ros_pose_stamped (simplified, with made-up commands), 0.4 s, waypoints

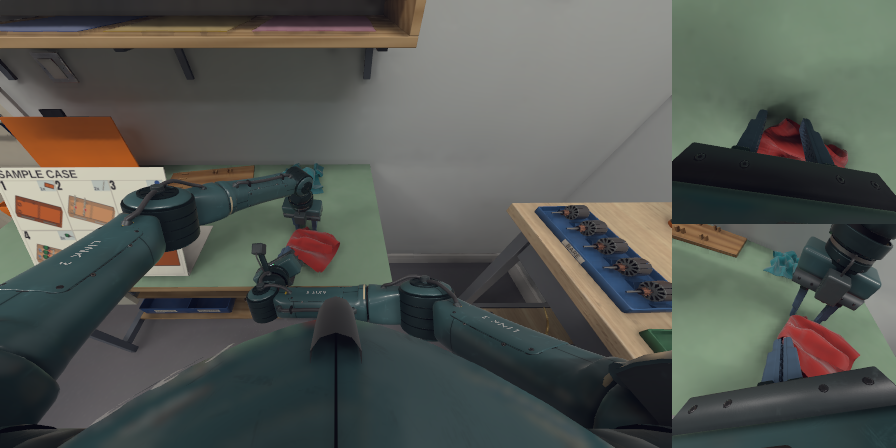R 478 141 49, 90 0 -44, 24 -85 47, 2. L 600 99 18, 13 1 -99, -13 -99 -3, 46. Base. Head 0 48. Camera 108 0 577, 67 0 -74, 0 -100 0
right_pose: {position: {x: 0.4782, y: 0.1414, z: 0.0491}, orientation: {x: 0.816, y: 0.234, z: 0.509, w: 0.144}}
right_gripper: {position: 0.0019}
left_pose: {position: {x: 0.6002, y: 0.0992, z: 0.0177}, orientation: {x: -0.996, y: 0.067, z: -0.066, w: 0.009}}
left_gripper: {position: 0.0464}
base: {forward: 0.0000, left: 0.0000, turn_left: 0.000}
head: {pan: 0.000, tilt: 0.837}

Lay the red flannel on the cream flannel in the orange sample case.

right_gripper: {position: 0.0000}
left_pose: {position: {x: 0.5992, y: 0.0996, z: 0.0172}, orientation: {x: -0.995, y: 0.071, z: -0.066, w: 0.009}}
left_gripper: {position: 0.0304}
base: {forward: -0.0001, left: 0.0000, turn_left: 0.000}
head: {pan: 0.001, tilt: 0.837}
